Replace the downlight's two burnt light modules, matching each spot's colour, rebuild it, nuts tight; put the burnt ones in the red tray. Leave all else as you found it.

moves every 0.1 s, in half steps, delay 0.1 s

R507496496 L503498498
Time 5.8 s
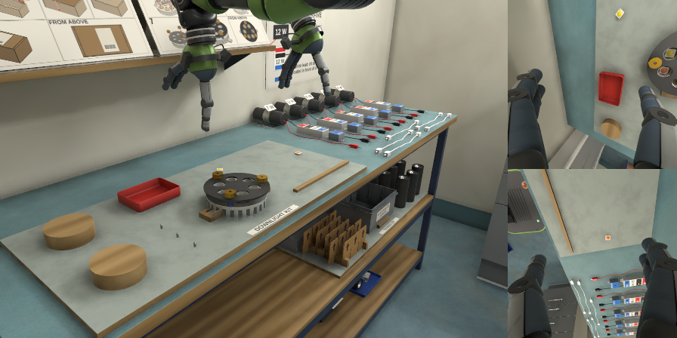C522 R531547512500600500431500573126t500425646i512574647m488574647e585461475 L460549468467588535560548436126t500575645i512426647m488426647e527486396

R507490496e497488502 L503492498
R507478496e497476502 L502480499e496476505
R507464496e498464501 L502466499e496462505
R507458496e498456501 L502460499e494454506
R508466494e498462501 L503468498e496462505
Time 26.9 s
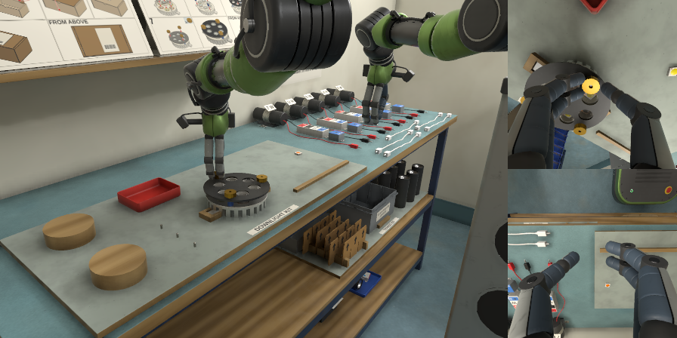C522 R579566506500600500441500419036t500473646i512526647m488526647e594502410 L476585458500600498506502600023t500521645i512481646m488481647e508503366

L501500497501510502500
L501500497500544500500
L503500496500584500500
L502498499500620500500i500499500m500499500
L503496501502642499500
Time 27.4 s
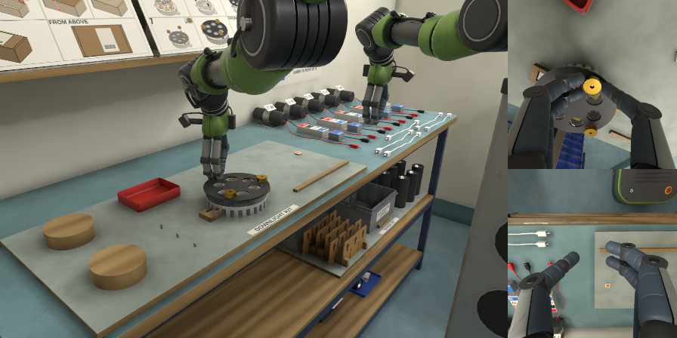C522 R579566506500600500441500419036t500473646i512526647m488526647e594502410 L476586458499600497533503594023t500521645i512481646m488481647e506503367

L502496499502652499500t500501500i500498500
L502496499501656497500m500499500
L503498496499658498500
L503496496498658496500
L503496496498660496500
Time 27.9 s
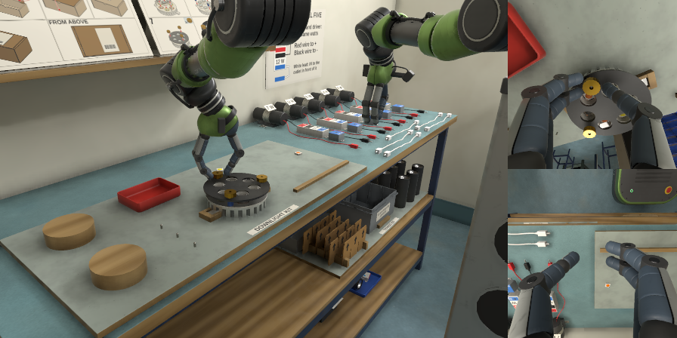C522 R579566507500600500441500419036t500473646i512526647m488526647e594502410 L476586458497600500598503517026t500522645i512479646m488479647e498498381

L502496495497658499500
L502496495497658499500
L501496493497658499500
L499496494496660502500
L497496495496660502500
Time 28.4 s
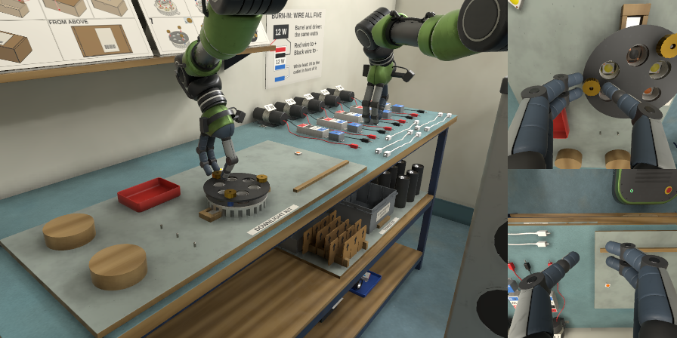C522 R579566507500600500441500419036t500473646i512526647m488526647e594502410 L476586457499600503560503420026t500522645i512479646m488479647e494488399

L498498496497660504500
L496498497499658503500
L498498496499658503500
L496498497499658503500
L496498497499660503500
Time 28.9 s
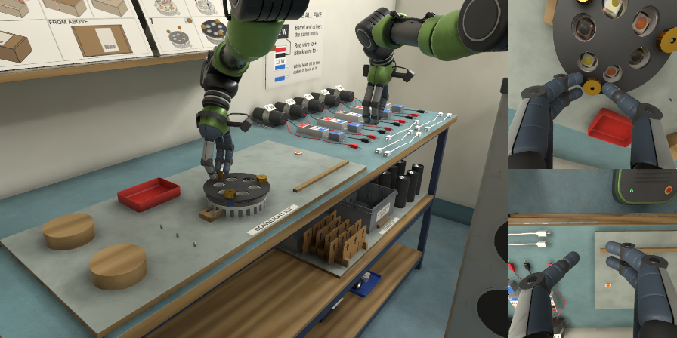C522 R579566507500600500441500419036t500473646i512526647m488526647e594502410 L476586457502600502455503411026t500522645i512479646m488479647e502490398

L497498499500660504500
L497498499502660504500
L498496501502660504500
L498498501504658503500
L500498500504656503500m500501500
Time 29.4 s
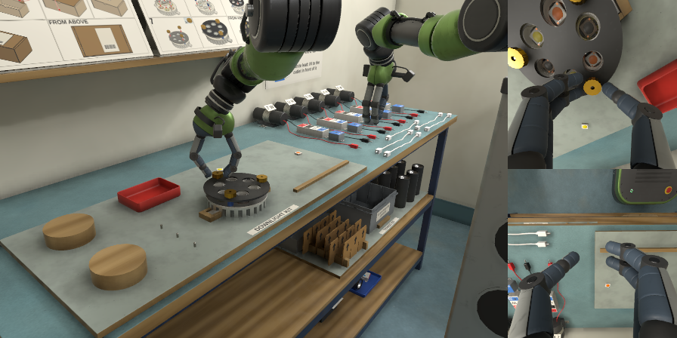C522 R579566507500600500441500419036t500473646i512526647m488526647e594502410 L476586458504600498400504501026t500522645i512479646m488479647e508499381

L500500500505644502500t500495500i500504500m500505500
L499498503505630502500
L499496503505618502500t500501500m500505500
L499496503505588502500t500502500i500504501m500505500
L499496503505552502500i500504501
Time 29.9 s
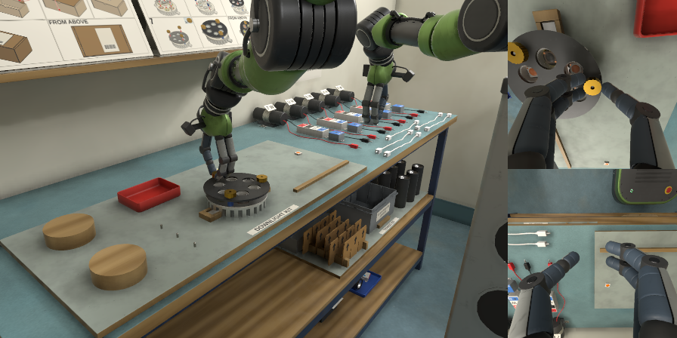C522 R579566506500600500441500419036t500473646i512526647m488526647e594502410 L476586458502600496443504582021t500521646i512483646m488484647e510503367

Lt500498499i500499500m500501499
Lt500493498i500503498m500504498
Lt500488496i500507496m500508496
Lt500487495i500510496m500511496
L499498498500490500500t500490496
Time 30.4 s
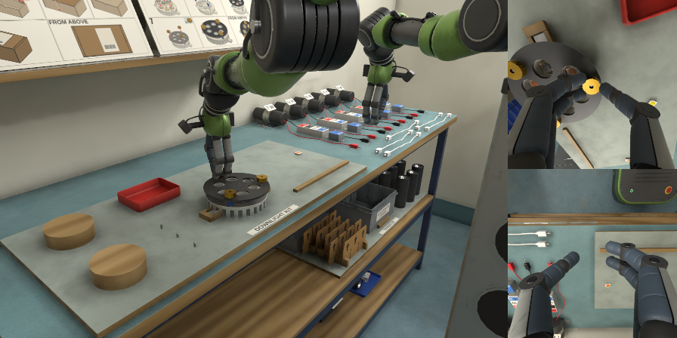C522 R579566506500600500441500419036t500473646i512526647m488526647e594502410 L476586458501600498456502590016t500517644i512484646m488485646e509503365

L499498498500460500500m500511496
L498498496500428500500t500491497
L498498496500400500500
L498498496500378500500
L498498496501362502500
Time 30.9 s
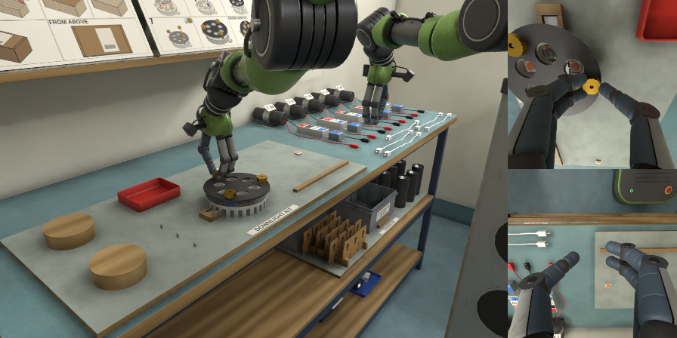C522 R579566507500600500441500419036t500473646i512526647m488526647e594502410 L476586458503600498420503560015t500518644i512485646m488486646e510503369

L498498496501350502500
L498498496499344503500
L500498496499342503500
L500498496498342501500
L502498495498342501500
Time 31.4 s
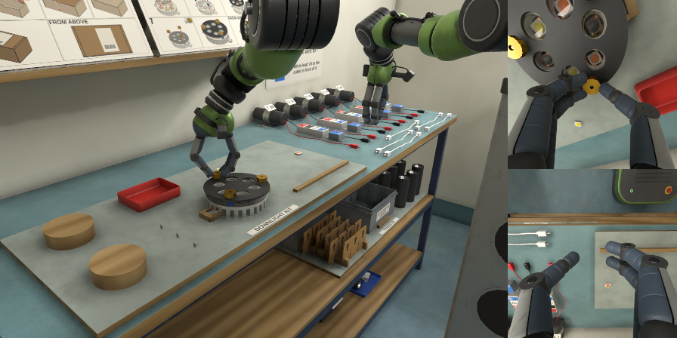C522 R579566507500600500441500419036t500473646i512526647m488526647e594502410 L476586458502600501405503468015t500518644i512485646m488486646e508499382

L502498495498342501500
L502498495497342499500
L504496495497342499500
L504496495499342498500
L505498497499342498500
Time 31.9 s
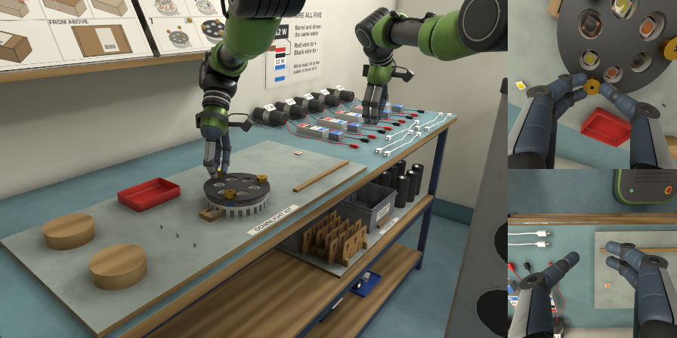C522 R579566507500600500441500419036t500473646i512526647m488526647e594502410 L476586457500600503487502401015t500518644i512485646m488486646e501489399

L505498497499342498500
L504498500499342498500
L504498500499342498500
L504498500501342497500
L504498503502342499500
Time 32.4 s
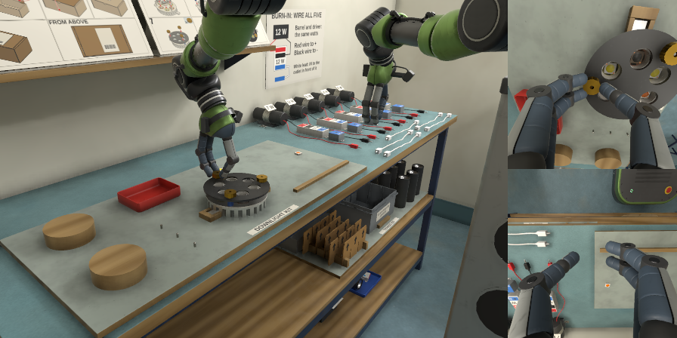C522 R579566506500600500441500419036t500473646i512526647m488526647e594502410 L476586457497600500583502444015t500518644i512485646m488486646e494488398

L504498503502342499500
L502498504502340499500
L502498504504340500500
L500498504503340501500
L499498503503344501500
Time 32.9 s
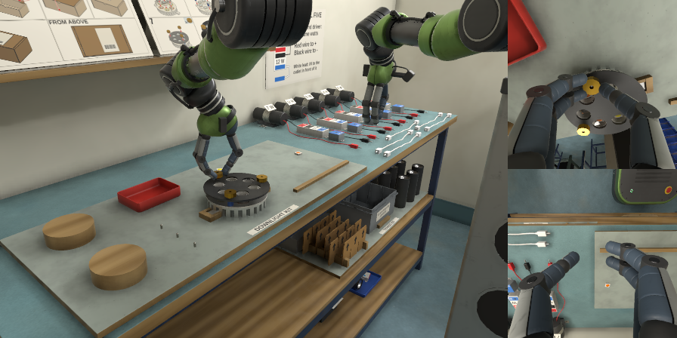C522 R579566506500600500441500419036t500473646i512526647m488526647e594502410 L476586457498600497587503549015t500517644i512485646m488486646e498498381

L499498503503352501500
L499496503504362503500t500491497i500506498m500508497
L499496503505398502500t500496499i500503499m500503499
Lt500501500i500499500m500499500
Lt500502500i500498500m500499500
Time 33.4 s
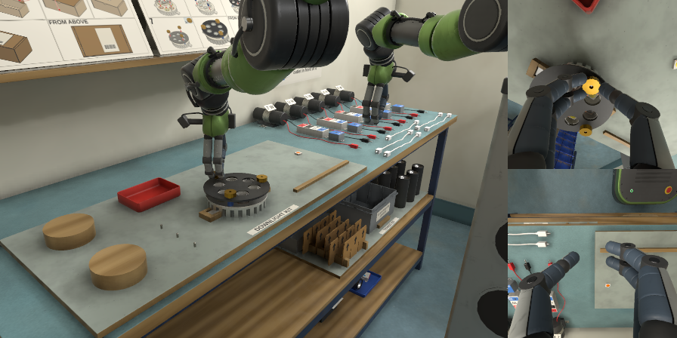C522 R579566506500600500441500419036t500473646i512526647m488526647e594502410 L476586458500600497512503599016t500517644i512484646m488485646e507503367

L500496500501494502500t500503500i500498500m500499500
Lm500500499
L501498497500502500500t500499500
L501500497500534500500t500499500
L503500496500574500500m500502499
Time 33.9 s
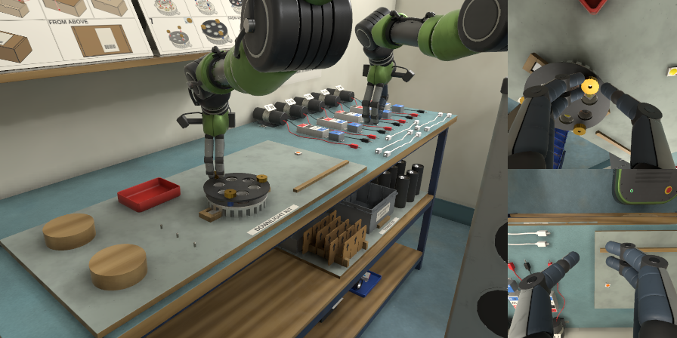C522 R579566507500600500441500419036t500473646i512526647m488526647e594502410 L476585458500600498507502600021t500519644i512481646m488482647e508503366

L501498497500612500500
L502498499500636500500
L502498499499648498500
L504498498501656497500
L503496496501658497500
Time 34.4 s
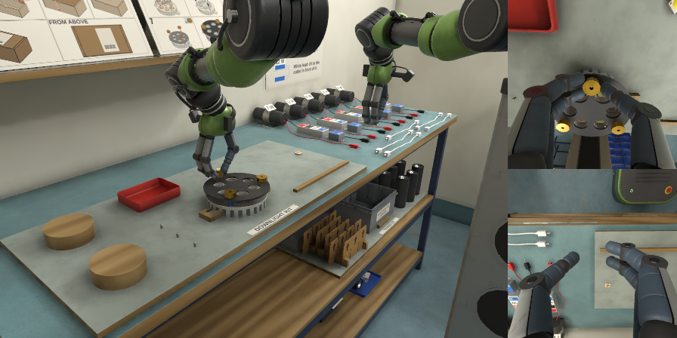C522 R579566506500600500441500419036t500473646i512526647m488526647e594502410 L476585458497600498577503563021t500519644i512481646m488483646e502501374

L503496496499660498500
L503496496499658498500t500499500
L502496495496658497500m500501500
L501496493496658497500
L501496493496660500500t500498499
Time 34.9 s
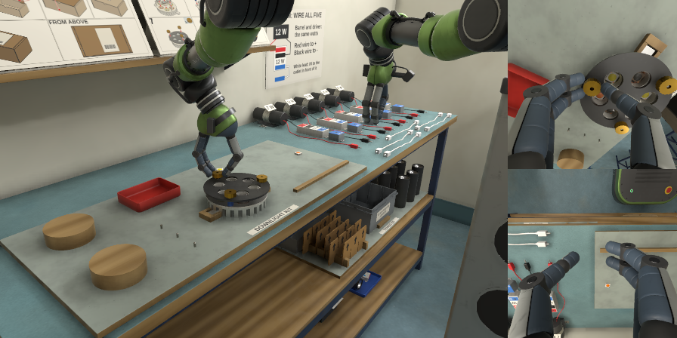C522 R579566506500600500441500419036t500473646i512526647m488526647e594502410 L476585458498600502591503459021t500520645i512481646m488483646e495492392

L499498494496660502500
L499498494496658502500
L498498496496658502500
L498496496499658503500
L496496497499660503500
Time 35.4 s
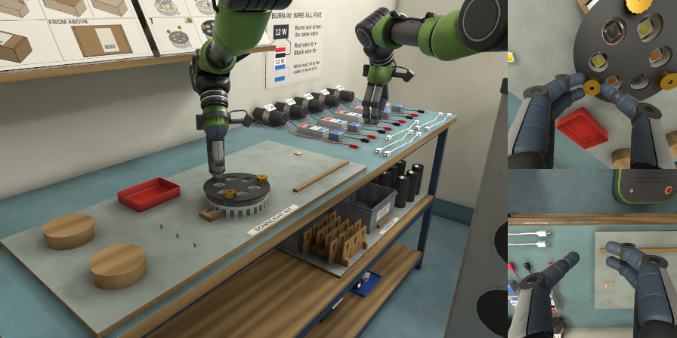C522 R579566507500600500441500419036t500473646i512526647m488526647e594502410 L476585457501600502504502400020t500519644i512481646m488483646e497487402

L496498497499660503500t500497499
L496498500500660504500
L497498499500660504500
L498498501502660504500
L498498501502660504500t500498500
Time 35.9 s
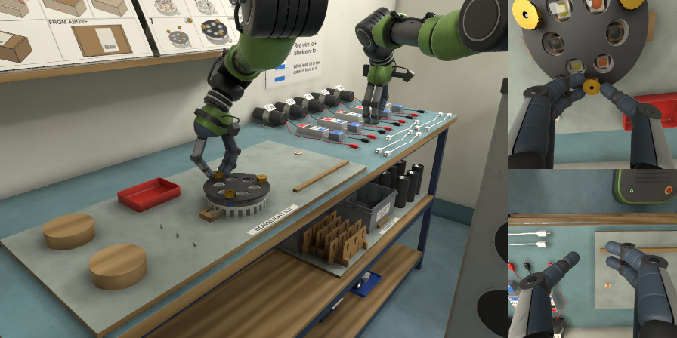C522 R579566506500600500441500419036t500473646i512526647m488526647e594502410 L476585457503600500412503452020t500519644i512481646m488483646e506495390

L500498500504658503500m500499500
L500498500504656503500m500499500
L500498500504648503500t500503501i500504500
L501498502504636503500
L501498502505622502500t500503501
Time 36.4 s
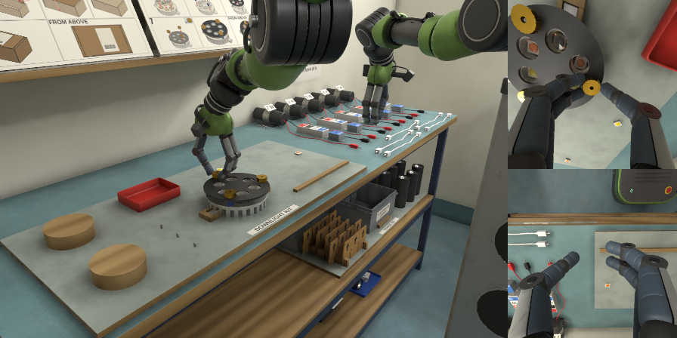C522 R579566506500600500441500419036t500473646i512526647m488526647e594502410 L476585458502600497422504562021t500521645i512483646m488482646e510503369

L499498503505598502500t500500501i500499500
L497496504505562502500t500494499i500503499m500504499
Lt500489496i500507497m500508498
Lt500488495i500510496m500509497
L500498500t500490496i500511497m500510497
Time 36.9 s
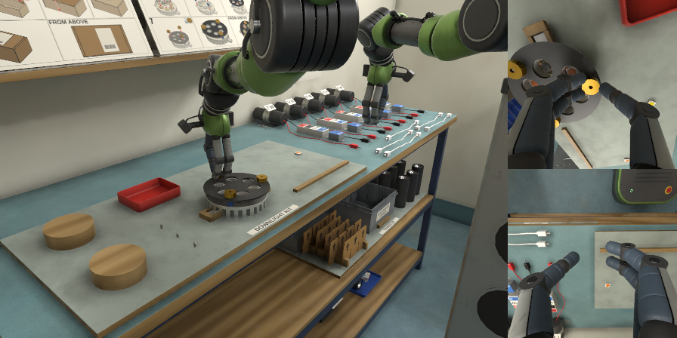C522 R579566506500600500441500419036t500473646i512526647m488526647e594502410 L476585458501600498456502590017t500517644i512483646m488484646e509503365

hold
L499498498500498500500i500511497
L499498498500470500500
L499498498500436500500
L500498496500406500500
L500498496500382500500t500495498i500507497m500506498
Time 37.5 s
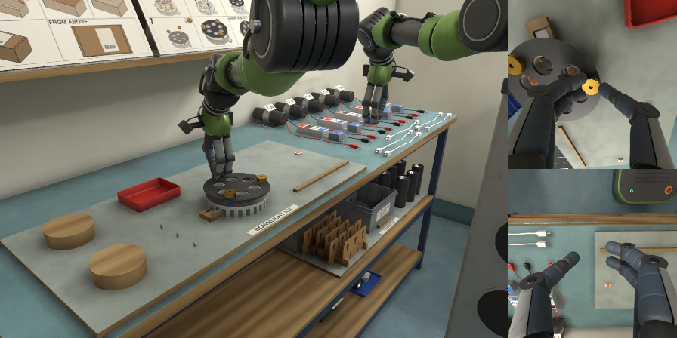C522 R579566506500600500441500419036t500473646i512526647m488526647e594502410 L476585458501600498445502584015t500517644i512484646m488484646e510503366

L500498496501366502500t500495499
L500498496501352502500i500506498
L498498496499346503500t500492498
L498498496499342503500t500490497i500507498m500506498
L500498496498342501500t500489496i500508497m500507497
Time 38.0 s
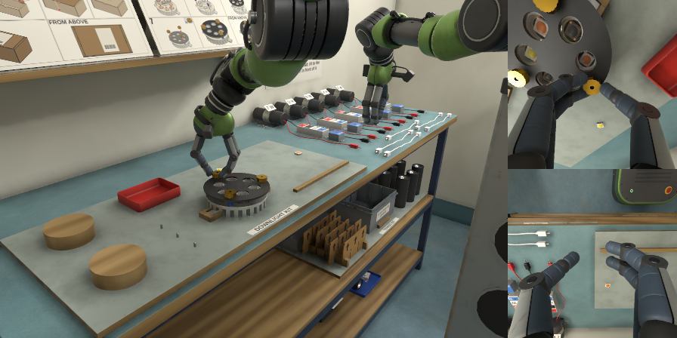C522 R579566507500600500441500419036t500473646i512526647m488526647e594502410 L476585458503600500400503507016t500518645i512485646m488485646e509501377

L502498495498342501500m500508497
L503498496498342501500
L503498496497342499500
L503498496497342499500
L504498495499342498500
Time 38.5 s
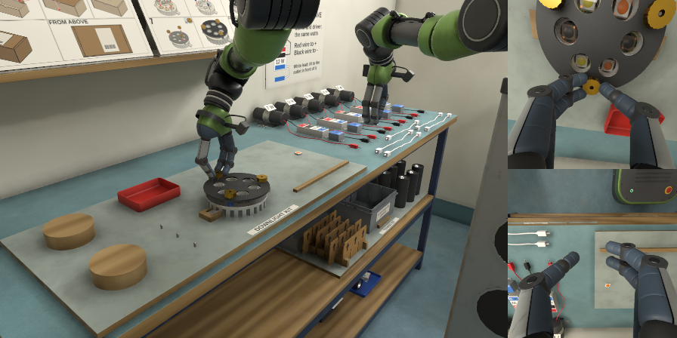C522 R579566507500600500441500419036t500473646i512526647m488526647e594502410 L476586457501600502449502414015t500518644i512485646m488485646e503492396

L505498497499342498500
L504498498499342498500
L504498498499342498500
L504498500499342498500
L504498500501342497500
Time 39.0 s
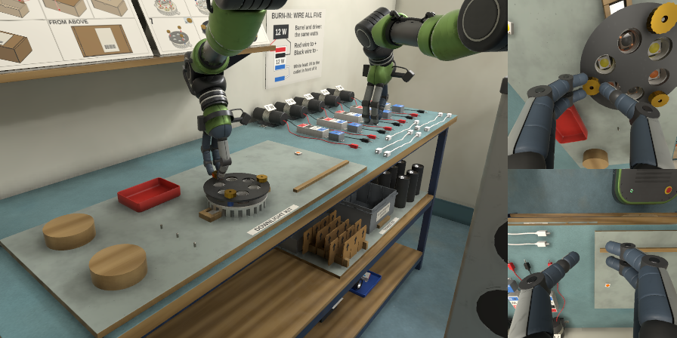C522 R579566506500600500441500419036t500473646i512526647m488526647e594502410 L476585457498600502554502416015t500518644i512485646m488485646e495487401

L503498501502342499500
L503498501502342499500
L501498502502342499500
L501498502502342499500
L501498502502342499500
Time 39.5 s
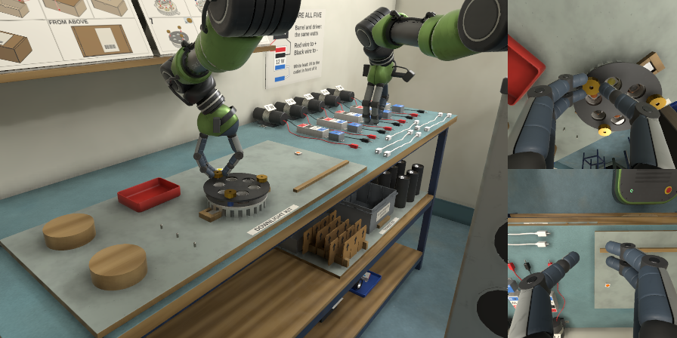C522 R579566506500600500441500419036t500473646i512526647m488526647e594502410 L476585458497600499599503511015t500517644i512485646m488485646e497496385

L500498500502342499500
L500498500503348501500
L500498500503356501500
L501498502505386502500t500495499i500504499m500504499
L501496502504430500500t500499500i500501500m500499500
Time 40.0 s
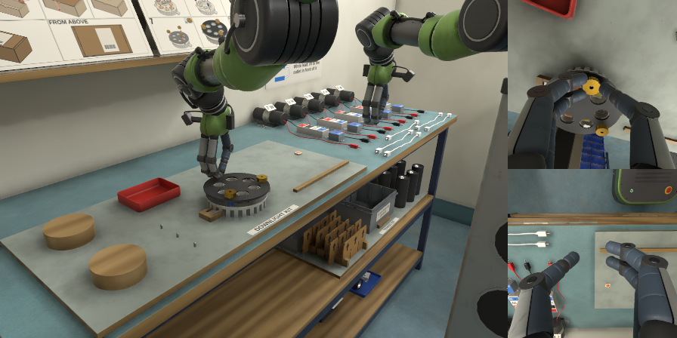C522 R579566506500600500441500419036t500473646i512526647m488526647e594502410 L476585458499600496536504593015t500518644i512485646m488485646e505502369

Lt500502500i500499500m500498500
Lt500503500i500498500m500498500
Li500499499
Lt500501500
L503498496500522500500t500499500
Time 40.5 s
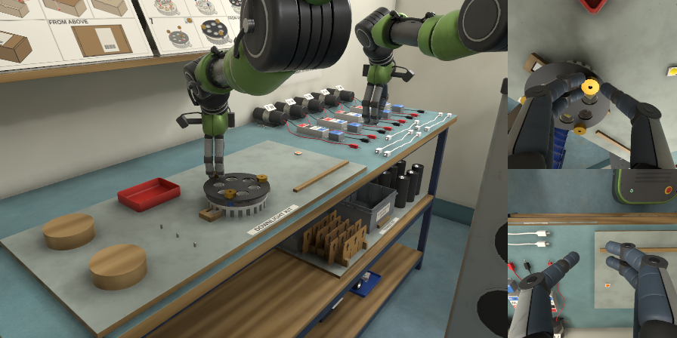C522 R579566506500600500441500419036t500473646i512526647m488526647e594502410 L476585458500600498506502600021t500520645i512482647m488481646e507503366

L503498496500560500500m500501499
L503498496500600500500
L501500497500630500500
L502498499502646499500
L502498499502654499500
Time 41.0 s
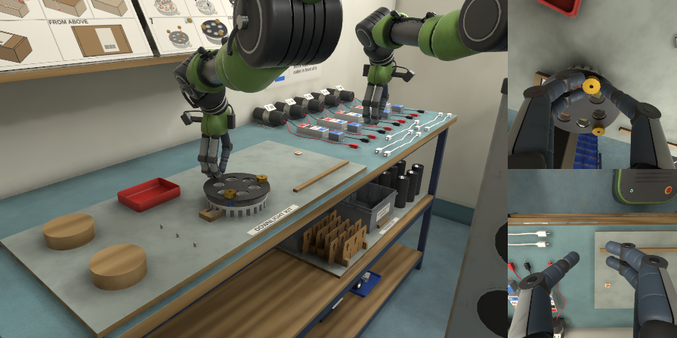C522 R579566506500600500441500419036t500473646i512526647m488526647e594502410 L476585458499600497548503588021t500520645i512482646m488482646e505502370

L504496498501658497500
L503496496499658498500
L503496496499658498500
L502498495497658499500
L500498496497658499500
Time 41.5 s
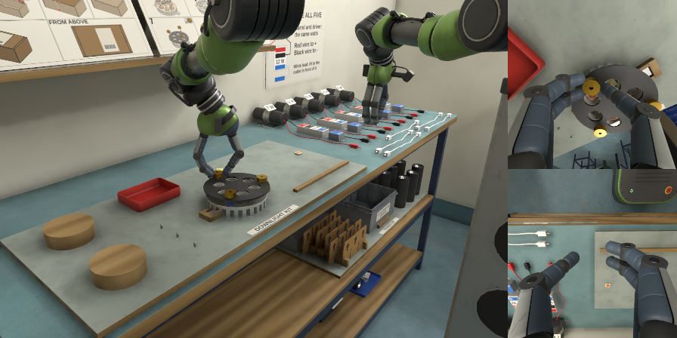C522 R579566506500600500441500419036t500473646i512526647m488526647e594502410 L476585458497600501600503498021t500519645i512482646m488482646e496495387

L499496494497660499500
L499496494496660500500
L499496494496660502500
L500496496496658502500
L498496496499658503500t500499499
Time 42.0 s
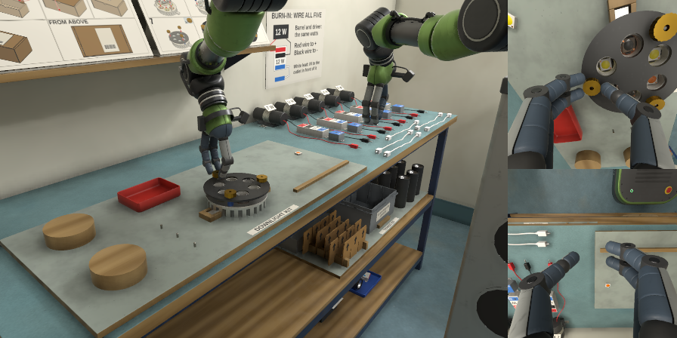C522 R579566507500600500441500419036t500473646i512526647m488526647e594502410 L476585457500600503542503409021t500520645i512482646m488482646e495487401

L496498497499658503500
L496498497499660503500
L496498497499660503500
L497498499499660503500
L497498499502658504500
